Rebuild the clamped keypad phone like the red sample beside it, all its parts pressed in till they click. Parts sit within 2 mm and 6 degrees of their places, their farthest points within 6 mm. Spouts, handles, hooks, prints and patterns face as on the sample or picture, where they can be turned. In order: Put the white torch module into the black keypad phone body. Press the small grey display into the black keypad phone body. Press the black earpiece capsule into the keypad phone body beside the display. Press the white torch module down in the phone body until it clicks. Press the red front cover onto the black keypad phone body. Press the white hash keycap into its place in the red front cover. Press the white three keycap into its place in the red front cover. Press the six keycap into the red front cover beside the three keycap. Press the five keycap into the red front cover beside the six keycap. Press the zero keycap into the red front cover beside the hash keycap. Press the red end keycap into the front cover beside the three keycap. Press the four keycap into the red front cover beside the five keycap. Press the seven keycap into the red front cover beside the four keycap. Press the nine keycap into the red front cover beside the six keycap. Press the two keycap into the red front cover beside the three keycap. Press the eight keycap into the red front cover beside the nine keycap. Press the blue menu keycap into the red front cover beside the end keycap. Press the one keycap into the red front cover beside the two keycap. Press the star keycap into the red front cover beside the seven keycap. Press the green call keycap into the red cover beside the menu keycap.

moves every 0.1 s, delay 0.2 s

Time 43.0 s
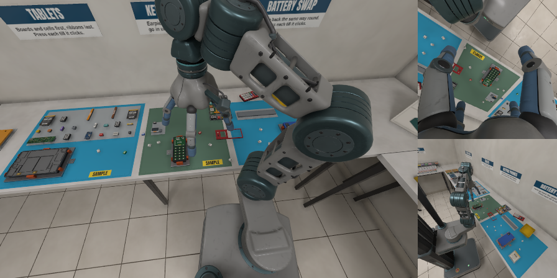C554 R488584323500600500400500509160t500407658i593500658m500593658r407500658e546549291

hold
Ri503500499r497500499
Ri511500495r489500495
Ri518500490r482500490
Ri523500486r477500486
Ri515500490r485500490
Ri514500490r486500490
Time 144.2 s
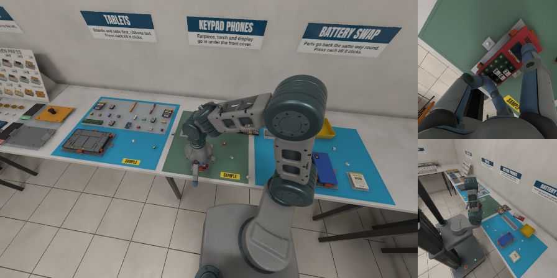C553 R486661332500600500599500485000t500493657i599500656m500507658r400500655e537553305

hold
R500506500
R500500500i501500499m500470479r499500499
R500499500t500514491i507500496m500478485r493500496
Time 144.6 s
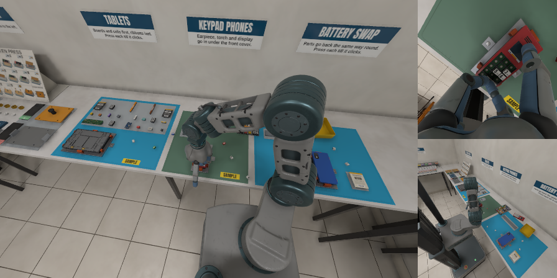C553 R486661332500600501599500486000t500493657i599500656m500507658r400500655e537553305

Rt500503497i517500489m500493495r486500492
Rt500495500i518500488m500505499r485500491
Ri514500490m500506500r486500490
Ri512500491
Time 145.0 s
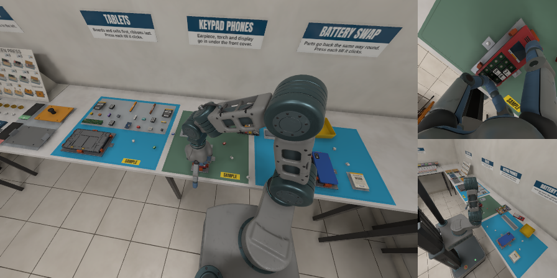C554 R486661331500600500599500486000t500492657i609500650m500507657r391500650e538553304

Rr494500495
R500499501t500499500m500503501r494500495
R500498500m500503501r495500495
R500495500
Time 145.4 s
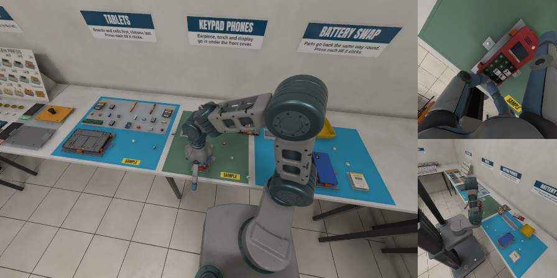C554 R486661331500600500599500486005t500488657i623500639m500511657r380500642e538552304

R501492501500499500500t500496500m500504500
R506490506500494500500
R512491512500490500500
R519493520500486500500
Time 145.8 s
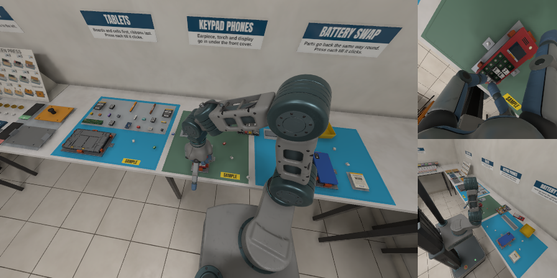C554 R487658332500600500599500487011t500485657i624500638m500515657r376500638e539552304

R524495525500484500500
R527497528500483499500
R528499528500483499500
R528500528500483500500
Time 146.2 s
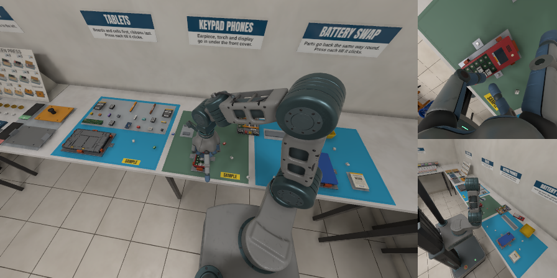C554 R495655341500600500600500509014t500483657i624500638m500517657r376500638e544551304

R528501528500483500500
R527502528500482500500
R526505527501482500500
R524511525501483500500
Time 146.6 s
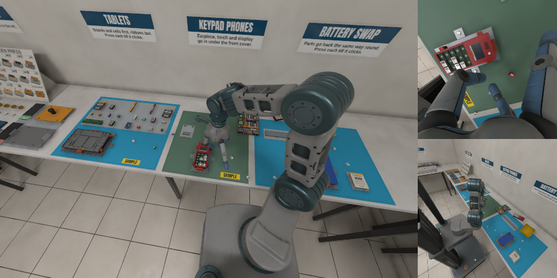C554 R507655353500600499594500534014t500483657i624500638m500517657r376500638e548552307

R521516521500484500500
R514518515500487500500
R508516509501492500500
R503509503501496499500
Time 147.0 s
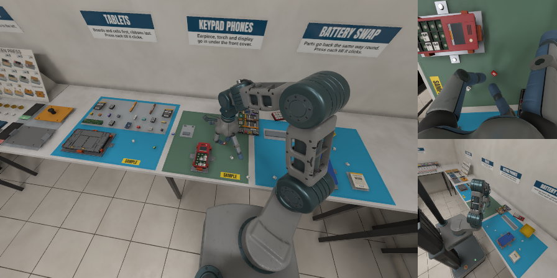C554 R517661363500600499583501556014t500483657i624500638m500517657r376500638e550555313

R501503501
hold
hold
R498506503
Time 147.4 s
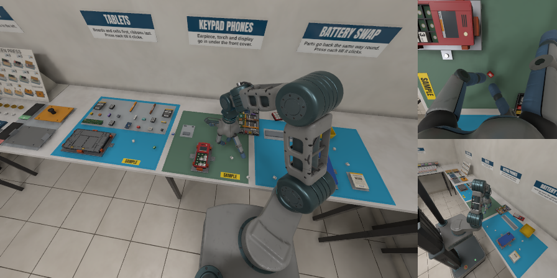C554 R518664365500600500579500561014t500483657i624500638m500517657r376500638e549556316

R496512506
R496511506
R498507503e500506503
hold
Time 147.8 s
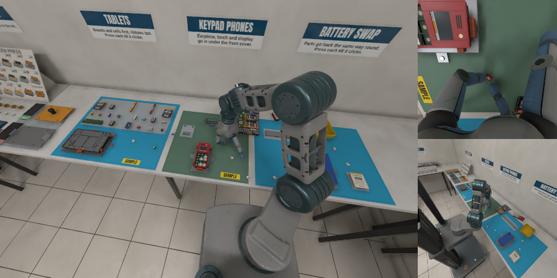C554 R517667366500600500580500561014t500483657i624500638m500517657r376500638e548557318

R501501499
hold
Rt500504500m500495500
hold
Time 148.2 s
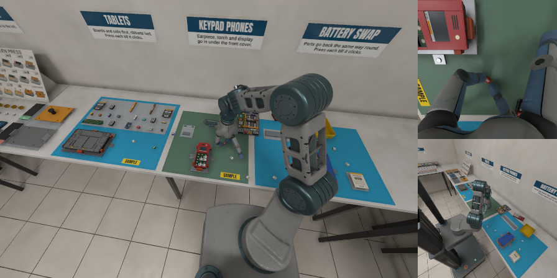C554 R517669367500600500579500561014t500483657i624500638m500517657r376500638e548559319

Rt500505500m500495500
Rt500505500m500495500
Rt500505500m500495500
Rt500505500m500495500
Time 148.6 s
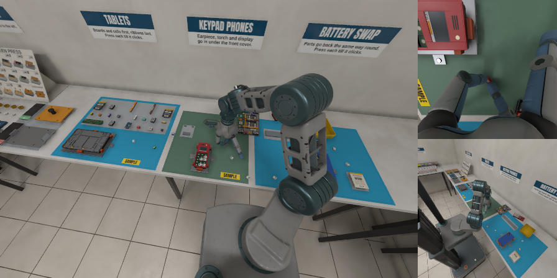C554 R517669367500600500580500561005t500488657i624500638m500512657r376500638e548559319

Rt500503498m500495497
Rt500511494i497500502m500483490r503500502
Rt500518489i494500505m500473482r506500505
Rt500519488i493500506m500471480r507500506
Ri493500505r507500505
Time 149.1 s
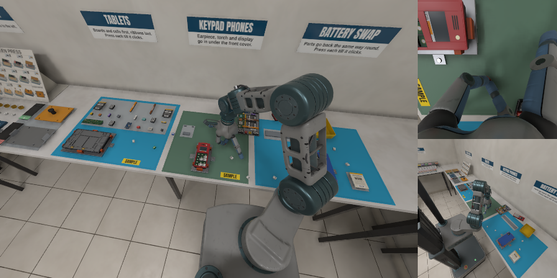C554 R517669367500600500580500561000t500492657i622500640m500507657r378500640e548559319

Ri493500505m500471479r507500505
Ri493500505r507500505
Ri493500505r507500505
Ri493500505r507500505
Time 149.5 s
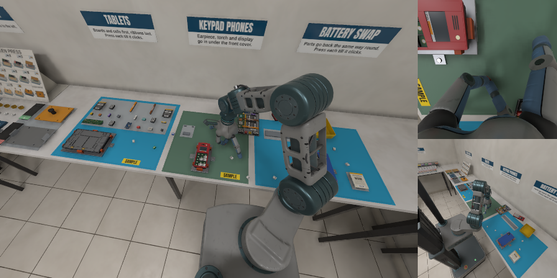C554 R517669367500600500580500561000t500493657i613500647m500507657r387500647e548559319

R500500500i493500504r507500504
R500497500i493500504r507500504
R500491500i493500504r507500504
R499479499500495501500i493500504r507500504
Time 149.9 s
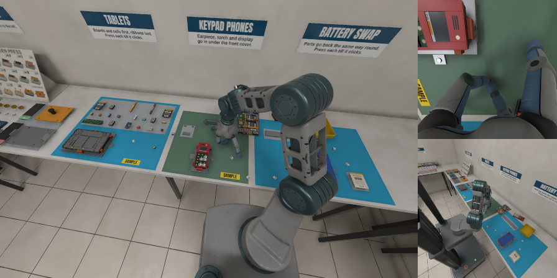C554 R517668367500600500580500561000t500493657i606500652m500507657r394500652e548559319

R497469497500489500500
R495472496500484500500
R493481494500481500500
R492491494500480500500
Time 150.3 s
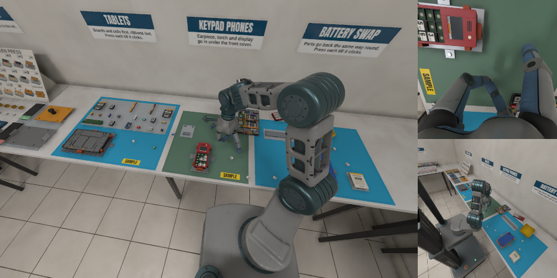C554 R516659366500600500573500569000t500493657i599500656m500507657r401500656e550556315

R492497494500481500500
R492500494499481500500
R493501494499480500500
R493501493500480500500
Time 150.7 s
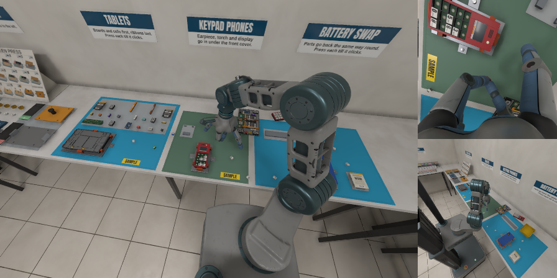C554 R513655363500600500550500587000t500493657i598500656m500507657r402500656e550555312

R493500493500481500500
R493500494500481500500
R493500494500481500500
R493500494500481500500
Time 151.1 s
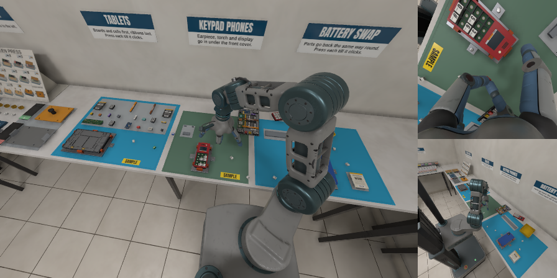C554 R510655360500600500522500598000t500493657i598500656m500507657r402500656e549554311

R492500494500481500500
R492500494500481500500
R493500494500481500500
R493500494500481500500
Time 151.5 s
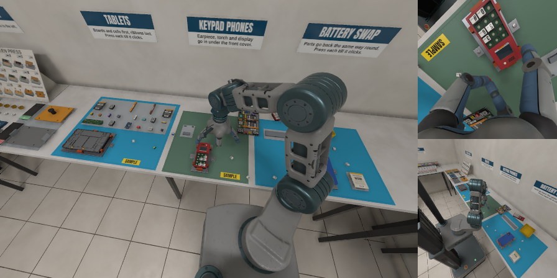C554 R506655358500600500493500600000t500493657i598500656m500507657r402500656e548554310

R493500494500481500500
R493499493500480500500
R493499493500480500500
R493500494500481500500
